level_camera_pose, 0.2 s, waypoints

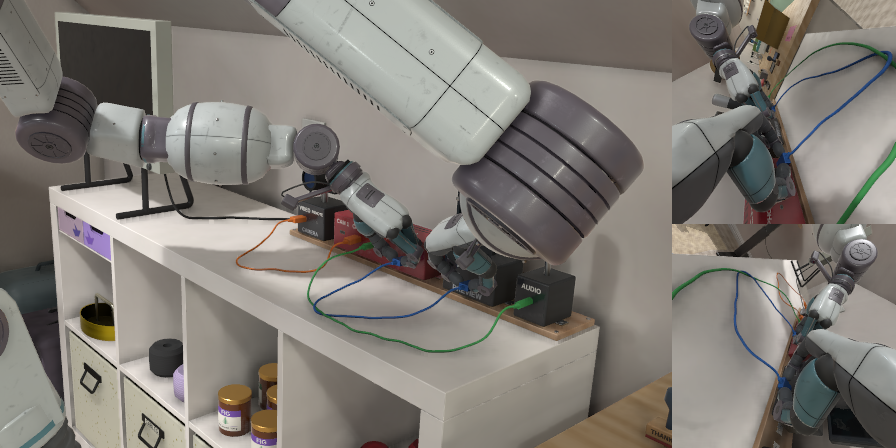R 230 446 1204, 38 84 38, -65 -5 76, 5, tips 24 39 133, 27 74 136, 9 56 78. L 134 448 1321, 45 84 30, -64 6 77, 5, tips 25 -39 133, 27 -74 135, 9 -56 78. Camera 493, 1 28 96, 100 -3 0
R558611551538584538435495576005t500500500i500500500m500500500 L533612580545584530436506577005t500500500i500500500m500500500

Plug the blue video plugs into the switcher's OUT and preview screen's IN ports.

R559611552538584538435495576000t501508497i502492496 L535612581545584531436506577000t501494498i501507496
